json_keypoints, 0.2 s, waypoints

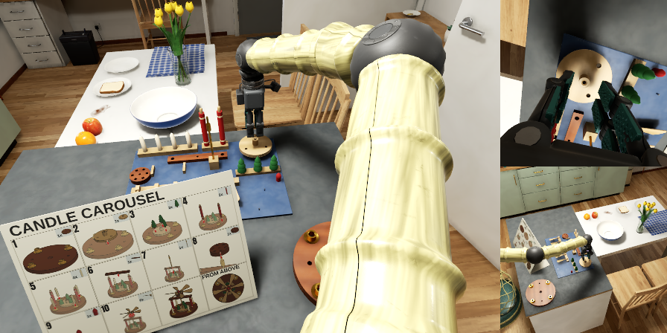R 964 -268 108, -1 0 -100, -100 -3 1, 40. Base. Camera 158 -214 698, 73 -3 -69, -8 -100 -4
{"arm": {"points": [964.4, -268.7, 228.2, 993.5, -267.5, 108.0, 933.9, -269.0, 108.3]}, "base": [0.0, 0.0, 0.000]}

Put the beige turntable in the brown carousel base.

{"arm": {"points": [964.5, -268.2, 221.7, 993.6, -267.0, 101.5, 934.1, -268.5, 101.8]}}
